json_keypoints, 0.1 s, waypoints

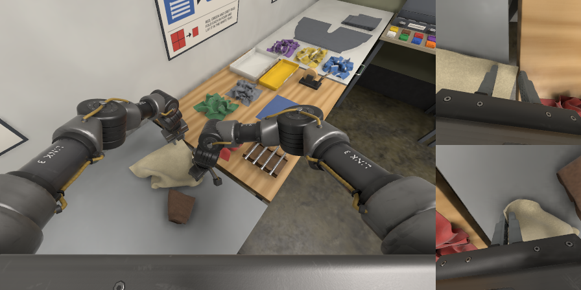R 476 73 858, 15 18 -97, -77 64 0, 4. L 669 193 840, 21 3 -98, 60 -79 10, 39. Base. Head 0 54. Camera 123 0 1559, 58 0 -81, 0 -100 0
{"right": {"points": [457.3, 51.0, 974.1, 484.8, 65.3, 857.6, 466.3, 80.9, 857.7]}, "left": {"points": [644.4, 189.5, 957.0, 686.8, 169.8, 842.6, 651.3, 216.6, 836.6]}, "base": [0.0, 0.0, 0.000], "head": [0.001, 0.950]}

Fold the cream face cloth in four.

{"right": {"points": [458.1, 52.4, 974.8, 483.5, 66.9, 858.0, 468.1, 79.7, 857.9]}, "left": {"points": [635.5, 200.9, 954.8, 676.7, 181.8, 839.8, 641.1, 229.3, 834.6]}, "base": [0.0, 0.0, -0.001], "head": [0.014, 0.938]}
